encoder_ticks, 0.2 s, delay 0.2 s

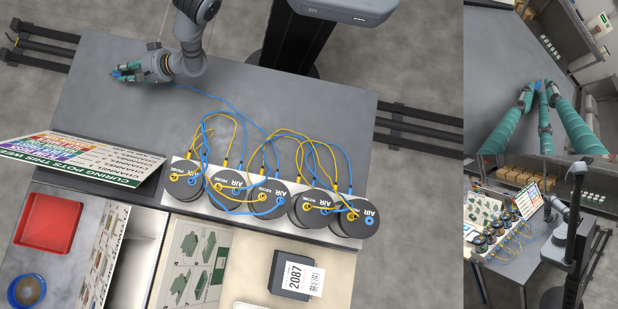R joints 93 -61 82 97 -144 70 -111, 354 -585 31, 6 -87 -50, 4 -50 87, 26. Torso joints 827. Base. Camera 768 -158 1058, -20 -1 -98, -19 98 3
3101,1351,2980,3147,412,2840,788,26,827,0,0,2048

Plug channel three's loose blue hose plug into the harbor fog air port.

3097,1360,2999,3127,407,2840,788,26,827,0,0,2048
